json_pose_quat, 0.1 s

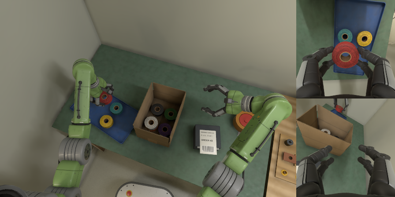R 578 -259 1114, 26 79 -56, 90 0 43, 66, tips 19 -41 147, 18 41 147, -18 41 147, -18 -41 146. L 575 229 1009, 3 -6 -100, -94 34 -5, 56, tips 18 36 146, 18 -36 146, -18 -34 146, -18 34 146. Base. Camera 189 -119 1901, 41 13 -90, 16 -98 -6
{"right": {"position": [0.578, -0.259, 1.114], "rotation": [0.164, -0.552, -0.688, -0.442], "gripper": 0.066, "thumb": [0.019, -0.041, 0.147], "index": [0.018, 0.041, 0.147], "middle": [-0.018, 0.041, 0.147], "ring": [-0.018, -0.041, 0.146]}, "left": {"position": [0.575, 0.229, 1.009], "rotation": [0.006, 0.574, -0.818, 0.032], "gripper": 0.056, "thumb": [0.018, 0.036, 0.146], "index": [0.018, -0.036, 0.146], "middle": [-0.018, -0.034, 0.146], "ring": [-0.018, 0.034, 0.146]}, "base": [0.000, 0.000, 0.000]}

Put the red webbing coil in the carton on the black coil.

{"right": {"rotation": [0.164, -0.553, -0.687, -0.442], "thumb": [0.019, -0.042, 0.147]}, "left": {"position": [0.579, 0.172, 1.041], "rotation": [0.014, 0.584, -0.810, 0.045], "gripper": 0.041, "thumb": [0.018, 0.026, 0.145], "index": [0.018, -0.021, 0.144], "middle": [-0.018, -0.021, 0.144], "ring": [-0.018, 0.021, 0.144]}}
